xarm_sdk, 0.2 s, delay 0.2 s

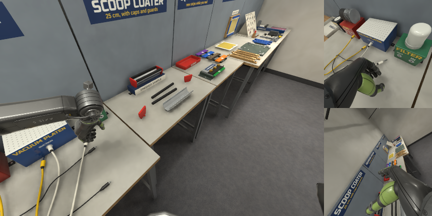R 498 -209 1430, 80 56 -19, 57 -82 -3, 96, tips 15 -12 123, 21 106 124, 4 106 125, -13 107 122, -28 104 102. L 478 222 946, 33 -22 -92, 11 -96 27, 25, tips 15 -27 125, 21 -67 125, 4 -67 125, -12 -67 122, -28 -69 109. Base. Camera 104 -11 1402, 71 -9 -69, -13 -99 0
right.set_servo_cartesian([497.9, -209.1, 1430.3, -172.3, -78.8, 27.1])
right.set_gripper_position(850)
right.move_thumb(14.9, -12.0, 123.1)
right.move_index(21.1, 105.7, 124.2)
right.move_middle(3.9, 106.3, 125.3)
right.move_ring(-12.6, 106.7, 121.6)
right.move_little(-28.2, 104.4, 102.2)
left.set_servo_cartesian([477.6, 222.4, 945.7, 163.7, -16.7, 11.4])
left.set_gripper_position(223)
left.move_thumb(15.0, -26.7, 124.6)
left.move_index(20.7, -66.5, 125.3)
left.move_middle(4.1, -67.3, 125.1)
left.move_ring(-12.3, -67.0, 121.6)
left.move_little(-27.9, -69.5, 109.5)
base.move(0.0, 0.0, 0.0)

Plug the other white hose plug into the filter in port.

right.set_servo_cartesian([498.7, -209.3, 1430.0, -172.1, -78.8, 26.8])
left.set_servo_cartesian([477.0, 301.0, 910.7, 176.9, -12.9, 7.3])
left.set_gripper_position(226)
left.move_thumb(15.0, -26.4, 124.5)
left.move_middle(4.2, -67.8, 125.5)
left.move_little(-28.0, -69.4, 109.5)
base.move(0.1, 0.0, 0.0)
